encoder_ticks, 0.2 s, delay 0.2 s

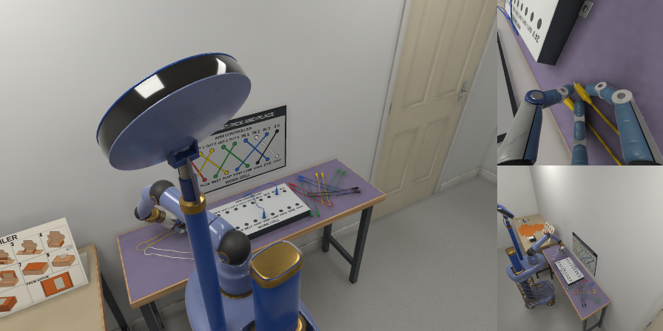R joints -18 69 -4 73 -42 67 -39, 574 -28 18, -9 -73 -68, 9 68 -73, 22, tips 0 -19 147, 17 8 146, -17 9 146. Torso joints 592. Base. Camera -584 340 1157, 69 -45 -57, -58 -81 -6
1839,2832,2002,2873,1566,2815,1599,22,0,-19,147,17,8,146,-17,9,146,592,0,0,2048

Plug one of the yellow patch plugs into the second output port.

1840,2837,2001,2875,1565,2812,1601,8,0,-12,147,10,6,147,-11,6,146,592,0,0,2048
